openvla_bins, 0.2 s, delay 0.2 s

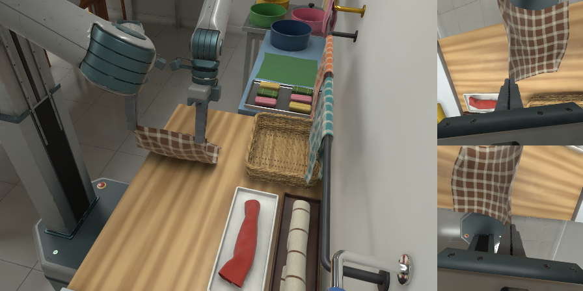R -253 -59 992, -9 87 49, -23 46 -86, 2. L -53 -22 957, -9 87 48, 23 -45 86, 2. Base. Camera 1616, 3 -74 -67

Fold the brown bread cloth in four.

126 136 125 126 127 129 0 125 135 124 126 128 129 0 128 128 128
